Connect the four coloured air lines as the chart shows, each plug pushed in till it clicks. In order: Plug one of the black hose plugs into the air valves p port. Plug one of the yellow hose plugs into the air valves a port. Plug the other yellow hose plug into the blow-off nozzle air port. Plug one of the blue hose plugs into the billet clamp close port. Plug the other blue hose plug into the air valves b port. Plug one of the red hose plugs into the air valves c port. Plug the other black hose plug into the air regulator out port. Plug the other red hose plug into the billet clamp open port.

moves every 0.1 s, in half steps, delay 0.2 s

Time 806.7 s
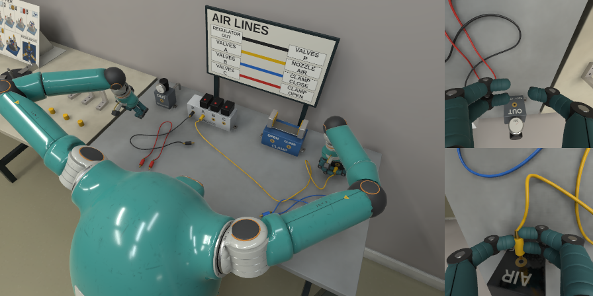C549 R608728413527596488418529549005t500487629i512507631m488512630e589659345 L415705470503594533411487544023t500521630i512481631m488481631e347641418

R504500516
R505498518
R505496520
R506498521
R507496523
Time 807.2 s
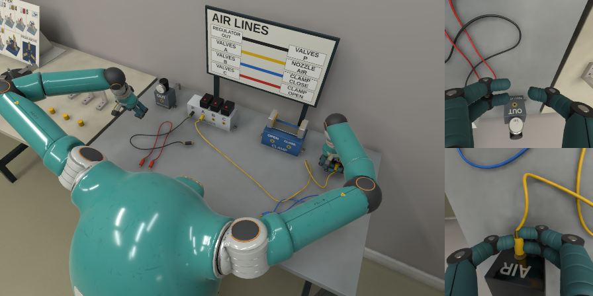C549 R609728415527595487418530550005t500487629i512507631m488512630e588660349 L415704470503594533411487544023t500521630i512481631m488481631e347641418

R508496525
R506498524
hold
hold
R504498516
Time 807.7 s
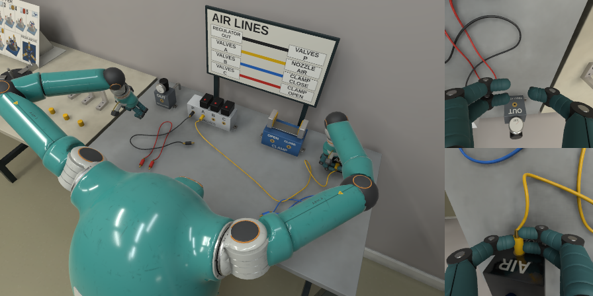C549 R610728416527595487418530549005t500487629i512507631m488512631e587661351 L415704470503594533411487544023t500521630i512481631m488481631e347641418

R502500508
R502500504
R500502500
R500502500
R499502498
